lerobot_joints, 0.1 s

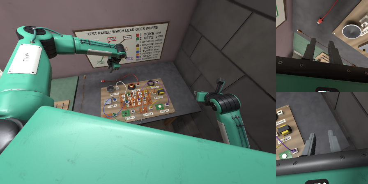R joints 0 35 -7 138 19 -86 -159, 499 -303 239, 70 0 -71, 10 -99 10, 30. L joints 93 38 -117 88 74 -92 5, 626 354 190, -5 54 -84, -75 -57 -33, 30. Torso joints 778. Base. Camera 123 14 735, 52 11 -85, 20 -98 0
{"right_j1.pos": 0.0, "right_j2.pos": 35.2, "right_j3.pos": -6.6, "right_j4.pos": 138.3, "right_j5.pos": 18.7, "right_j6.pos": -86.3, "right_j7.pos": -158.6, "right_grip.pos": 27, "left_j1.pos": 92.6, "left_j2.pos": 37.7, "left_j3.pos": -117.1, "left_j4.pos": 87.9, "left_j5.pos": 74.4, "left_j6.pos": -92.2, "left_j7.pos": 5.0, "left_grip.pos": 27, "t1.pos": 778.3, "forward.pos": 0.0, "left.pos": 0.0, "turn_left.pos": 0.0}

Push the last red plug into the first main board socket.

{"right_j1.pos": -0.1, "right_j2.pos": 35.2, "right_j3.pos": -6.6, "right_j4.pos": 138.3, "right_j5.pos": 18.7, "right_j6.pos": -86.2, "right_j7.pos": -158.6, "right_grip.pos": 27, "left_j1.pos": 89.1, "left_j2.pos": 34.1, "left_j3.pos": -121.6, "left_j4.pos": 80.7, "left_j5.pos": 72.1, "left_j6.pos": -92.2, "left_j7.pos": -9.2, "left_grip.pos": 27, "t1.pos": 778.9, "forward.pos": 0.0, "left.pos": 0.0, "turn_left.pos": 0.0}
